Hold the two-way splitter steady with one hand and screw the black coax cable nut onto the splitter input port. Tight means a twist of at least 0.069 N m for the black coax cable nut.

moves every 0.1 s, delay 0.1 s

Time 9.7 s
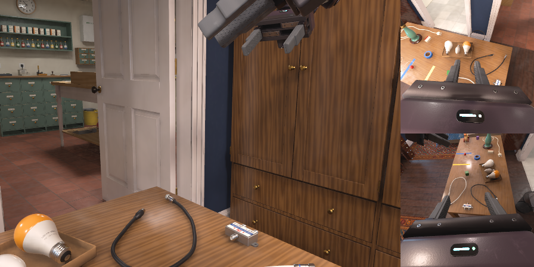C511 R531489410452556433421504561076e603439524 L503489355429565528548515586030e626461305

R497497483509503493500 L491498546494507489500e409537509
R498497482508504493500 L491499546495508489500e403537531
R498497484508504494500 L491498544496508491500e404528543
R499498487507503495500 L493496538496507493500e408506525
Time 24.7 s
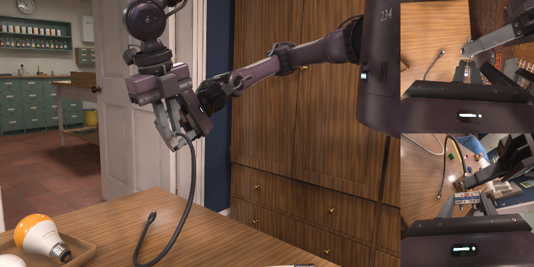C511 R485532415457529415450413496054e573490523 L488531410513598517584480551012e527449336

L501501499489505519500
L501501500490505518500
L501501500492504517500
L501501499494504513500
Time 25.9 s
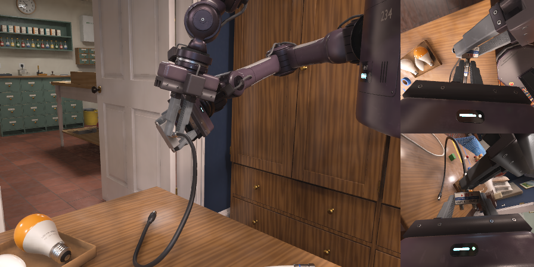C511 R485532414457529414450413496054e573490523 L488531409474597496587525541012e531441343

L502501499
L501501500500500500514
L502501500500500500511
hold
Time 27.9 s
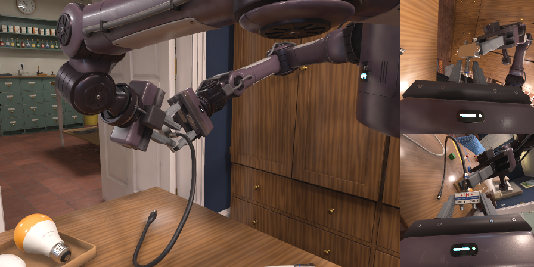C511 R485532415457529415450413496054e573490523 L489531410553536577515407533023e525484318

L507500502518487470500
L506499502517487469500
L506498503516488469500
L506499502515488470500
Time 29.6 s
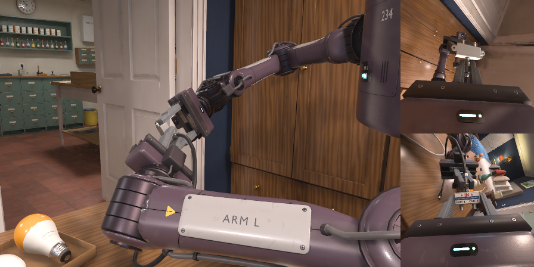C511 R485533415457529415450414496054e573490523 L489530410516461591432429482011e552536317

L506500500489506520497
L506501500487507524500
L506502500485508527500
L506502500484508528500
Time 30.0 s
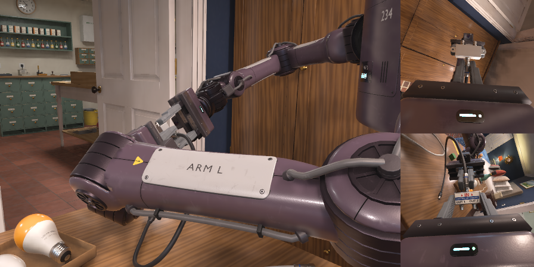C511 R485533415457529414450414496054e573490523 L489531411534487593459409502011e538517311

L505502499484508528500
L505502499484508529500e476457513
L504503499484508528500
L504503499484508528500
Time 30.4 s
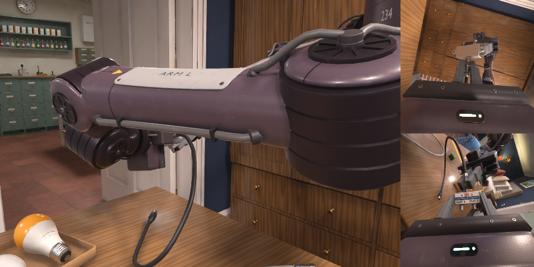C511 R485533415457528414450413496054e573490523 L489531410541526587504404527011e531500310

L503503498484507528500
L502503498484507527500
L502503498484507527500
L502503498484507527500
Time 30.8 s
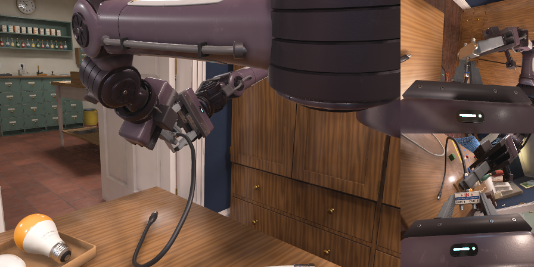C511 R485533415457528414450414496054e573490523 L489532410531562573546424545011e529487309

L501503498484508527500
L501502498484508527500
L501502498484507527500
L501502498484507527500
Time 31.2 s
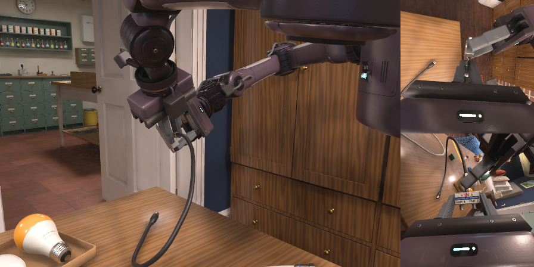C511 R485533415457529414450414496054e573490523 L488533410505585552577463552011e528478310

L500502498484507527500
L500502498484508527500
L500501498485508527500
L500501498485507527500e494478522
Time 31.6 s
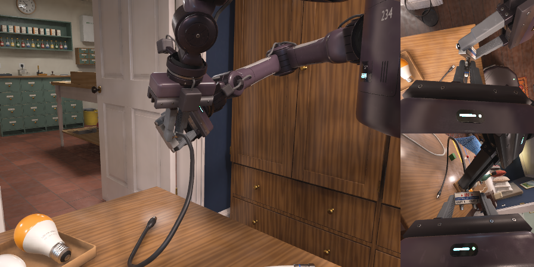C511 R485532415457529414450413496054e572490523 L488533409472590533589511545011e527471315

L500501498484507527500
L501500499485507525500e495475530
L501501499487506523500e496478531
L501500499490504518500e497484528
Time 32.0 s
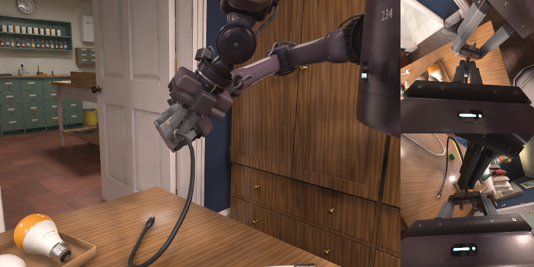C511 R485532415457529414450413496054e572490523 L487532409440577519579555528011e526458326

L502501499493503512500e499487524
L502501499496501506500
hold
L502501499500500500500
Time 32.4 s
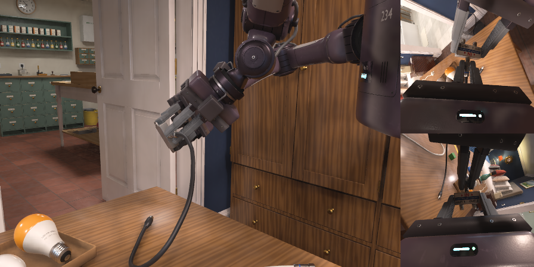C511 R485532415457529415450413496054e572490523 L487532409428568515570569520011e526453332

hold
hold
hold
L503501500500500500497
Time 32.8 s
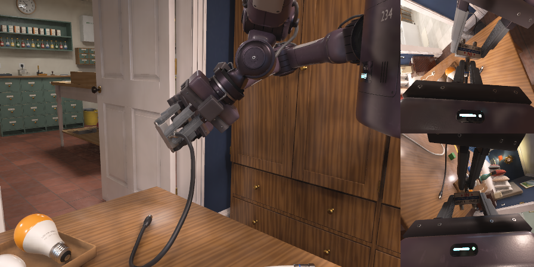C511 R485532414457529415450413496054e572490523 L487532409428568515570569519011e526453332

L503501499500500500497
L502501499500500500512
L502501499
hold
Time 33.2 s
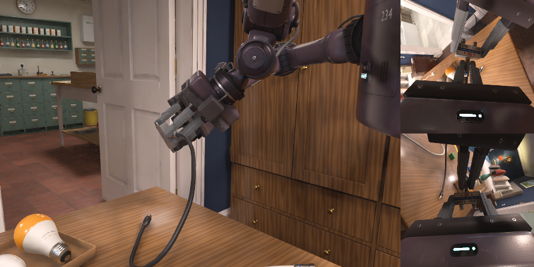C511 R485533415457529415450413496054e573490523 L487532409428568515570569519011e526453332

hold
hold
hold
L503500500501499498500
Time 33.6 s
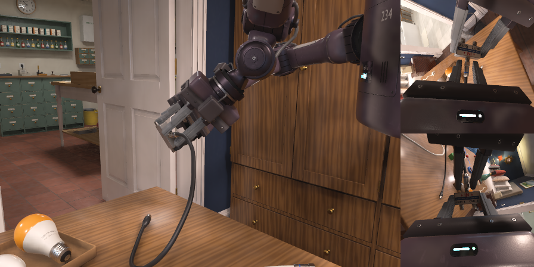C511 R485532415457529415450413496054e573490523 L487532409428568515570569519023e526453332

L503501500504498493500
L503501499507496487500
L503501499511494480500
L503501500515493474500
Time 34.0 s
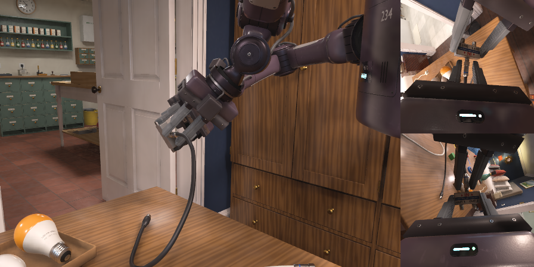C511 R485532415457529415450413496054e573490523 L487533409438577517578557527023e527455325

L503501500518492470500
L504501500519492468500
L504501500519492466500e499522488
L504501500519491466500
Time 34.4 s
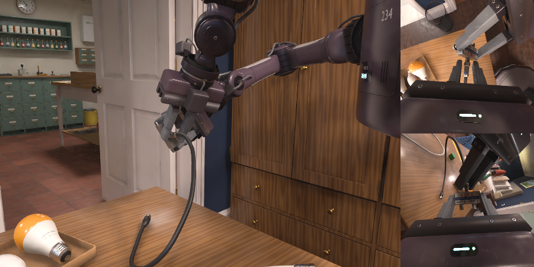C511 R485532415457529415450413496054e573490523 L488533409475591534588507546023e529464313

L504500500519491467500
L505500500519491467500
L504499501519491466500
L504499501519491466500
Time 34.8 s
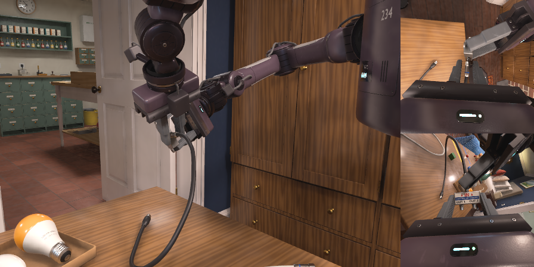C511 R485532415457529415450413496054e573490523 L489533410509583555574457552023e530472308

L504499500519492467500
L505499500519492467500
L505499501519491467500
L505499501519491466500
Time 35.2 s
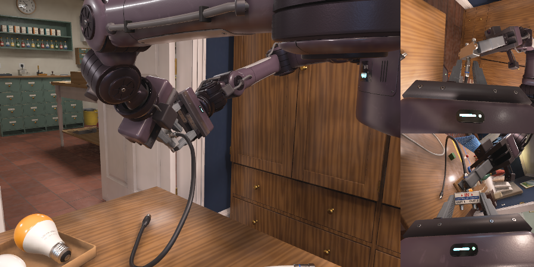C511 R485532415457529415450413496054e573490523 L489532410538546580527412538023e531490307

L504499501519491466500
L504498501519491466500
L504498502519491467500
L504498502519492468500
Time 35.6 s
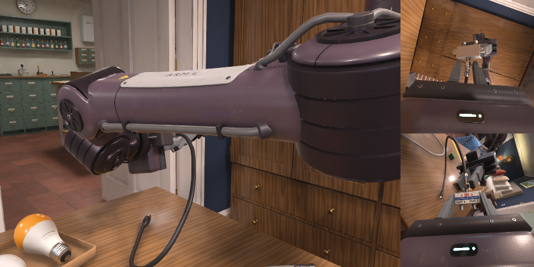C511 R485532415457529415450413496054e573490523 L489531410539507592480403516023e535506307

L503498501518492470500
L502498501515493473500
L503499501512495479500
L502499500509496486485
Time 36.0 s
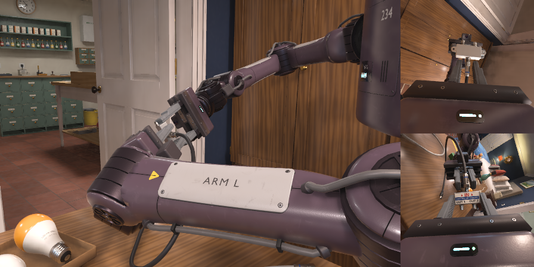C511 R485532415457529415450413496054e573490523 L489530410520467592436424486023e550531312

hold
hold
L502499499500500500500
hold
